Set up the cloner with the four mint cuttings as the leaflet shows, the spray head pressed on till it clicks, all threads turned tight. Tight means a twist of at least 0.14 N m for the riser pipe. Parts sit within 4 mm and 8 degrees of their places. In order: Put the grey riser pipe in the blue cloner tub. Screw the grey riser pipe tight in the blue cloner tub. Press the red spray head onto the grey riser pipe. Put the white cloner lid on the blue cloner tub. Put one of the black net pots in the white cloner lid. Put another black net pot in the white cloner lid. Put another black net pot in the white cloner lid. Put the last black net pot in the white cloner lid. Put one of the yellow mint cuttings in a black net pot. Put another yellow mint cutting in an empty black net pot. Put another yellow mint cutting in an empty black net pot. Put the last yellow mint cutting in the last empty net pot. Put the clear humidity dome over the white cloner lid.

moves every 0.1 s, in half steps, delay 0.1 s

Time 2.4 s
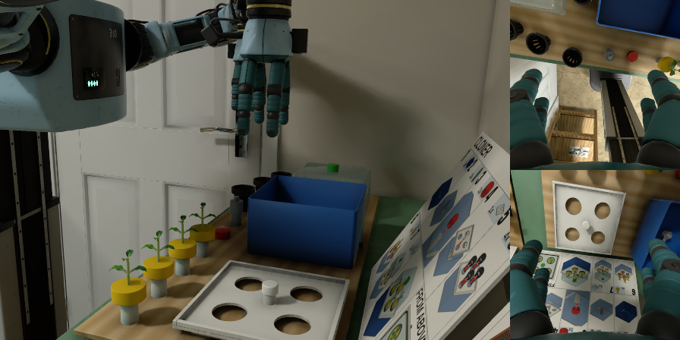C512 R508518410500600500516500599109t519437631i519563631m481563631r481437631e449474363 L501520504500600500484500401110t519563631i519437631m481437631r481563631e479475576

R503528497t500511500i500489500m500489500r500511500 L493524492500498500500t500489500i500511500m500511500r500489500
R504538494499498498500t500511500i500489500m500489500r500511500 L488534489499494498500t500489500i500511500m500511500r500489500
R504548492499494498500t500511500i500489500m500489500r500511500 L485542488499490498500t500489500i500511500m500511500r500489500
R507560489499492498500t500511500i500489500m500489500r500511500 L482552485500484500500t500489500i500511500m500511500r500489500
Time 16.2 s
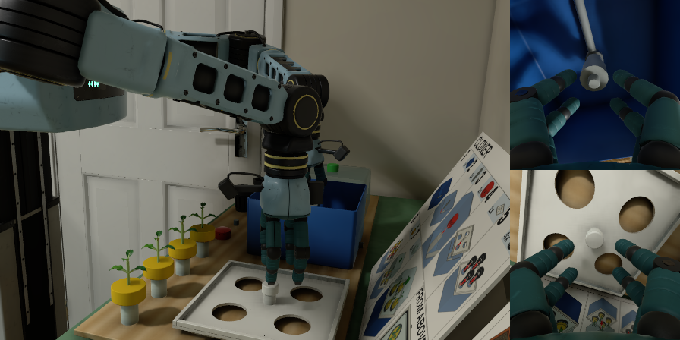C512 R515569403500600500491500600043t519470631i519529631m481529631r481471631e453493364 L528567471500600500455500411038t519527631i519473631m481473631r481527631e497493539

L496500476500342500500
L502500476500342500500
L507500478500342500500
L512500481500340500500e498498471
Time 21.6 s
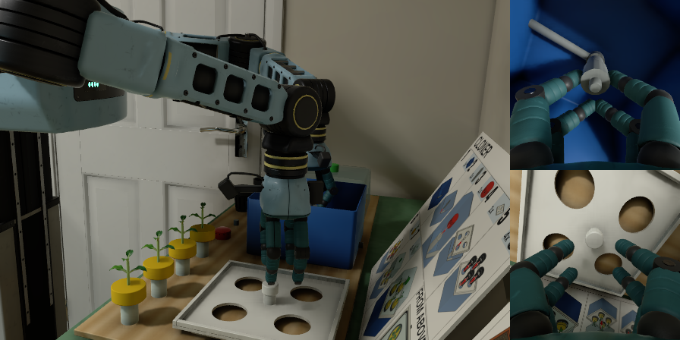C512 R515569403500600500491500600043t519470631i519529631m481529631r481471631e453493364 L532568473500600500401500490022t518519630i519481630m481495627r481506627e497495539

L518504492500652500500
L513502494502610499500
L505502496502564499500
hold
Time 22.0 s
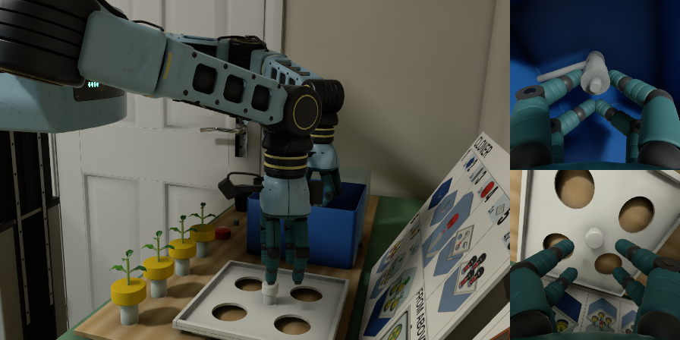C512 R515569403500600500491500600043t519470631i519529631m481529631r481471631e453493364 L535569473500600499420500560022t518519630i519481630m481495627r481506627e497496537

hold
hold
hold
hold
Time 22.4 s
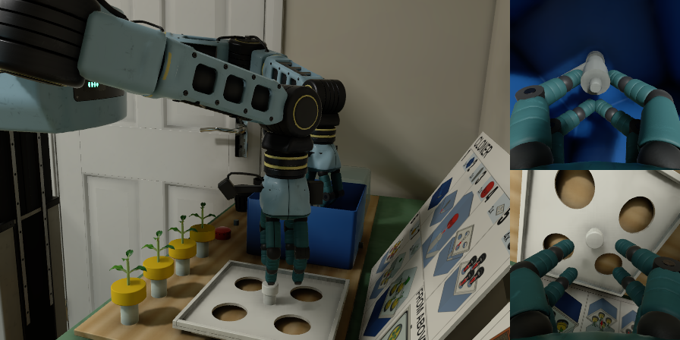C512 R515569403500600500491500600043t519470631i519529631m481529631r481471631e453493364 L536569472500600500432500574022t518519630i519481630m481495627r481506627e497496536

L499498503t500491497i500514495m500506497r500494497
L497494503500492500500t500499500i500499500m500501500r500501500
L492494507500450500500t500502500i500498500m500498500r500502500e501490502
L485494512500404500500t500504500i500496500m500496500r500504500
L479496512500368500500t500508500i500493500m500486502r500512502
L474498509500350500500t500509500i500492500m500484503r500515503
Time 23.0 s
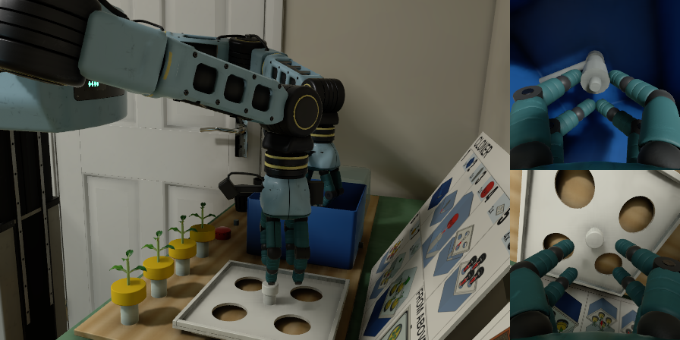C512 R515569403500600500491500600043t519470631i519529631m481529631r481471631e453492364 L535568473500600500418500558028t518522631i519478631m481493627r481508627e497495537

L474498505500344500500t500504500i500496500m500485503r500514503
L475498500500342500500t500500501m500490502r500510502
L475498494500342500500m500494501
L477498489500342500500t500499500m500496501r500504501
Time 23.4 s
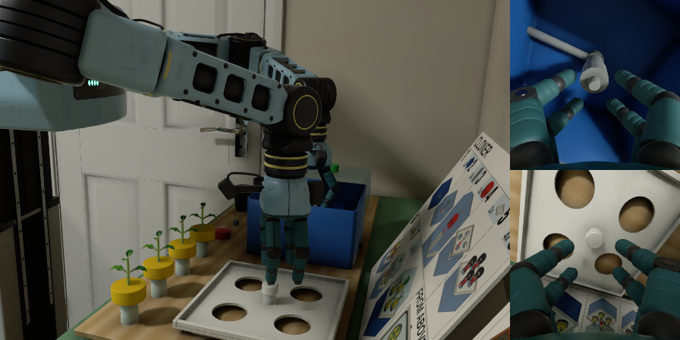C512 R515569403500600500491500600043t519470631i519529631m481529631r481471631e453492364 L531568473500600500402500478040t518528631i519472631m481477630r481523630e497494539

L480498486500342500500e502496487
L483500482500342500500e502492480
L488500479500342500500e501498478
L492498477500340500500e500498477
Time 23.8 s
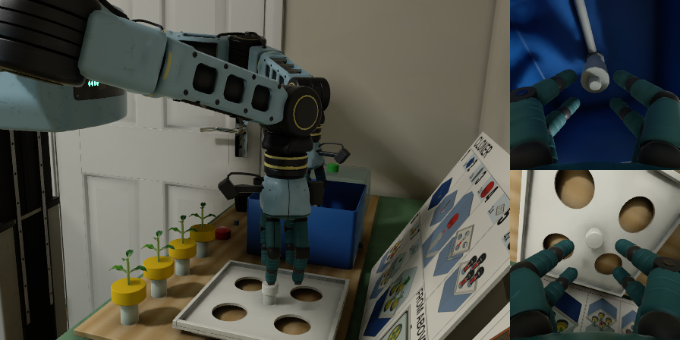C512 R515569403500600500491500600043t519470631i519529631m481529631r481471631e453493364 L528568471500600500454500411039t518527631i519472631m481474631r481527631e497493538

L498498477500340500500
L505498477500342500500
L510500480500342500500
L515500482500342500500
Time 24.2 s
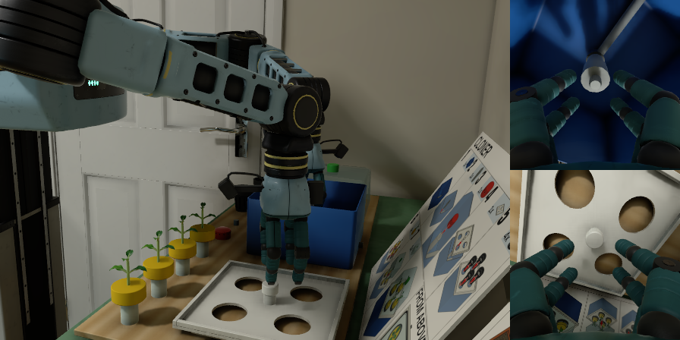C512 R515569403500600500491500600043t519470631i519529631m481529631r481471631e453492364 L528568468500600500530500405039t518527631i519472631m481473631r481527631e497493535

L517498488499342498500
L521498493499342498500
L521498499500342500500
L522500503500342500500
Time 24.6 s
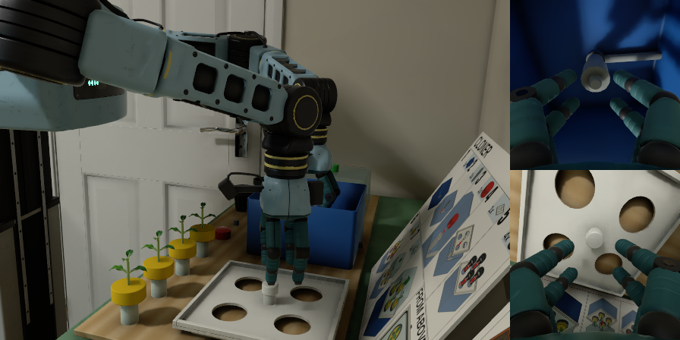C512 R515569403500600500491500600043t519470631i519529631m481529631r481471631e453492364 L531568464500600500596500472039t518527631i519472631m481473631r481527631e497494531

L522500507500342500500
L519500512500342500500e500496494
L517500518500342500500e500494500
L514498523500342500500e501494504
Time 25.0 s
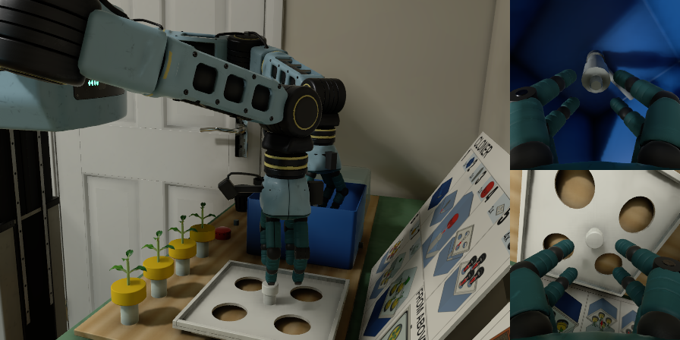C512 R515569403500600500491500600043t519470631i519529631m481529631r481471631e453492364 L534568465500600500588500547039t518527631i519472631m481473631r481527631e497494529

L511496526500342500500e500492513
L505498526500350500500
L500498519500390500500
hold
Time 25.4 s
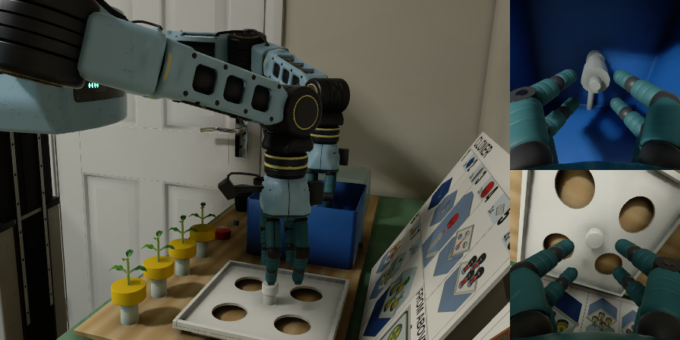C512 R515569403500600500492500600043t519470631i519529631m481529631r481471631e452493363 L537568468500600500511500599039t518527631i519472631m481473631r481527631e497492531

L498498507500474500500
hold
hold
hold
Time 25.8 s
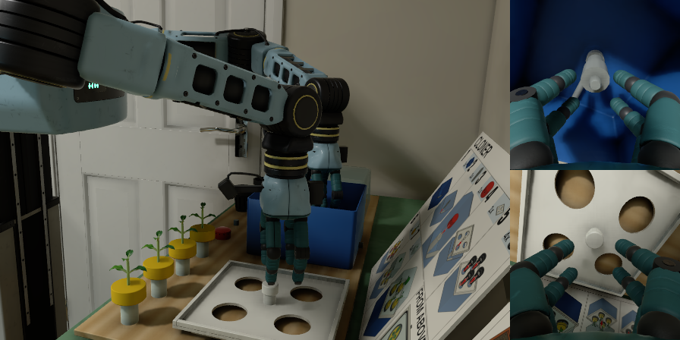C512 R515569403500600500491500600043t519470631i519529631m481529631r481471631e452493363 L537568470500600500483500599039t518527631i519472631m481473631r481527631e497492532

hold
L496502501t500489500i500511500m500505500r500490500
hold
L498504501t500496500i500506500m500505500r500495500
Li500499500m500505500r500496500
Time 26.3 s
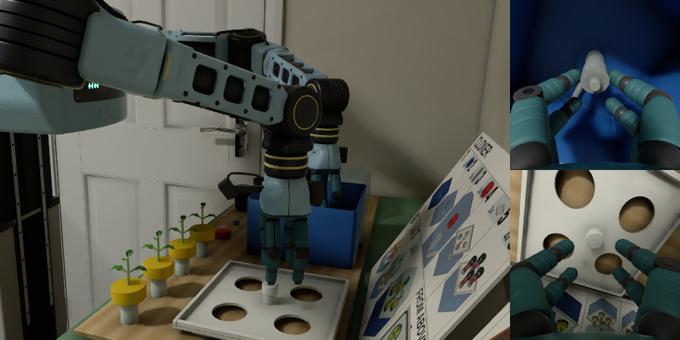C512 R515569403500600500491500600043t519470631i519529631m481529631r481471631e452493363 L537568470500600500483500599025t518520631i519479631m481477631r481519631e497492532

Li500499500m500505500
Lt500494499i500508498m500508498r500492498
Lt500483494i500525490m500522490r500477490
L498502501500508500500t500474488i500537479m500533480r500466479
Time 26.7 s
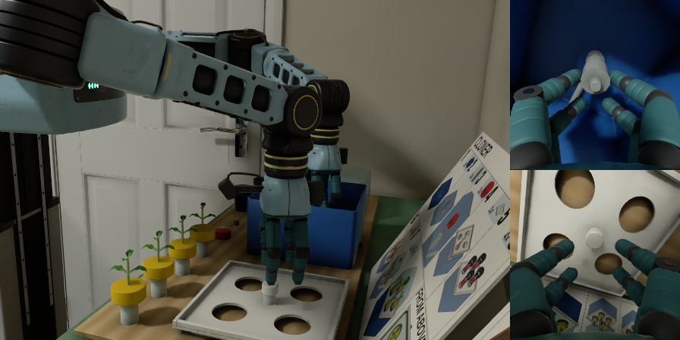C512 R515569403500600500491500600043t519470631i519529631m481529631r481471631e452493364 L537568470500600500483500599026t518521631i519479631m481482631r481517631e497492532

L498502494500548500500t500473486i500538477m500530480r500470479
L495502487500596500500t500475489i500536480m500521488r500479487
L493502481499632498500t500477490i500534482m500518490r500482489
L488502479499650498500t500478491i500533483r500483490
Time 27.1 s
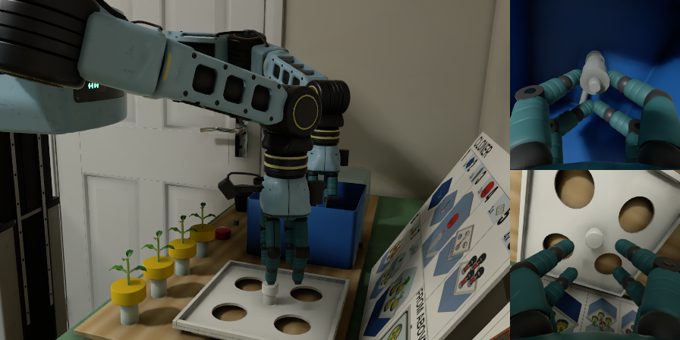C512 R515569403500600500491500600043t519470631i519529631m481529631r481471631e452493364 L537569468500600500514500599022t518519630i519481631m481494626r481504626e497493531

L483502481500656500500t500479491i500532484m500516491r500484490
L480502484500658500500t500479492i500531485m500515492r500485491
L476502487500658500500t501480492i500530486r500485492
L474502492500658500500i500529486m500514492r500486492
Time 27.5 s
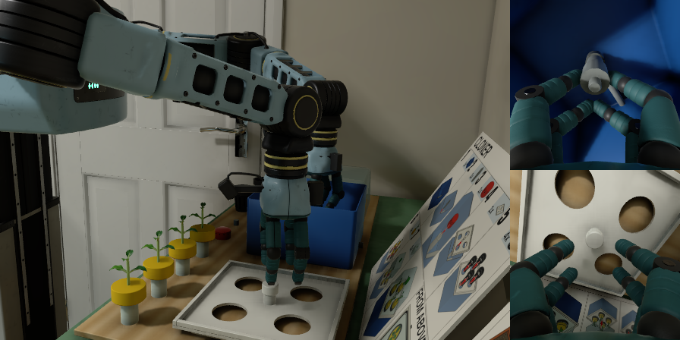C512 R515569403500600500491500600043t519470631i519529631m481529631r481471631e452493364 L535569465500600500584500555022t518519630i519481631m481493626r481504626e497494529

L472502497500658500500t500481493i500529487m500513493r500487493
L472502503500658500500i500528487
L474502509498658501500e501494515
L475502515498658501500e501496521
